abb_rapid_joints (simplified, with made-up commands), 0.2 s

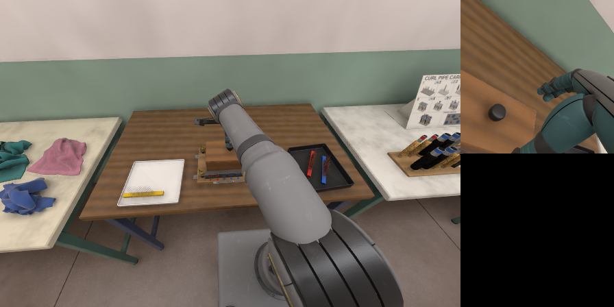R joints 39 -18 56 110 -9 50 42, 436 122 237, 1 0 -100, 95 -30 1, 81, tips 12 -10 103, 17 89 104, 4 89 106. Torso joints 508. Base. Head -4 50. Camera 16 154 636, 64 -5 -76, -7 -100 0
MoveAbsJ [38.9,-18.0,56.1,110.3,-9.2,49.6,41.6], v10, fine, tool0;
g_MoveTo 80.6;
Set_thumb [12.4,-10.2,103.2];
Set_index [17.4,88.9,104.2];
Set_middle [3.7,89.5,105.6];
Set_torso [508.0];
Set_base [0.0,0.0,0.0];
Set_head [-4.0,49.9];

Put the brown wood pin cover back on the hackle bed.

Stop;
